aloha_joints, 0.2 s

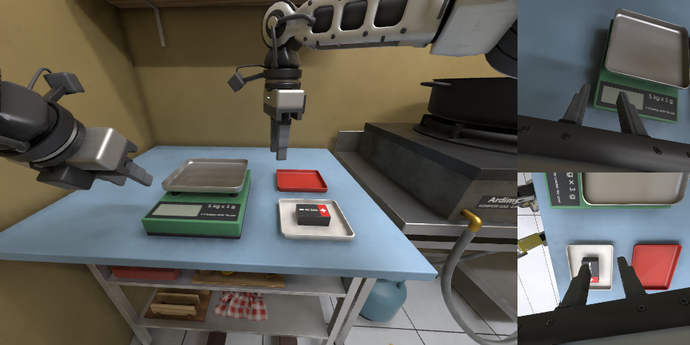R joints 142 29 -126 82 -46 92 -43, 455 -177 163, 0 0 -100, 99 -13 0, 40. L joints 136 44 -110 120 -88 62 -122, 456 107 139, 60 -22 -77, -35 -94 0, 40. Torso joints 239. Base. Camera 127 -28 292, 85 -27 -46, -31 -95 0
[2.382, 0.772, -1.920, 2.092, -1.538, 1.087, -2.133, 0.36, 2.476, 0.499, -2.200, 1.435, -0.801, 1.607, -0.743, 0.36, 0.239, 0.000, 0.000, 0.000]

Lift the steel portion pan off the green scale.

[2.382, 0.772, -1.919, 2.091, -1.536, 1.089, -2.134, 0.36, 2.428, 0.478, -2.184, 1.367, -0.830, 1.613, -0.569, 0.36, 0.239, 0.000, 0.000, 0.000]
